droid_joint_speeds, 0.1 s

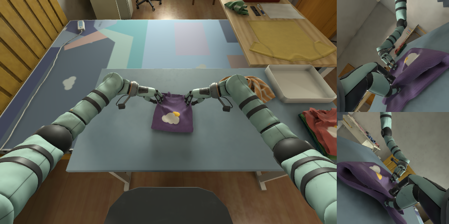R joints 41 28 -25 67 119 -78 -56, 533 -90 826, 7 42 -90, 7 90 42, 3, tips 13 27 105, 18 42 105, 5 43 106. L joints 49 25 -36 57 130 -74 -68, 542 43 824, 6 -48 -88, 3 88 -48, 1, tips 13 -31 105, 18 -45 106, 6 -45 107. Torso joints 257. Base. Head 0 50. Camera 127 0 1371, 55 0 -83, 0 -100 0

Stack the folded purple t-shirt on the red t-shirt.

[-0.01, 0.01, 0.01, 0.04, -0.01, 0.01, -0.01, 1.00, 0.000, 0.000, 0.000, 0.000, 0.000, 0.000, 0.000, 0.000, 0.000, 0.01, 0.00, 0.00, 0.01, 0.00, 0.00, 0.02, 1.00, 0.000, 0.000, 0.000, 0.000, 0.000, 0.000, 0.000, 0.000, 0.000, 0.000, 0.000, 0.000, 0.00, 0.00, 0.00]
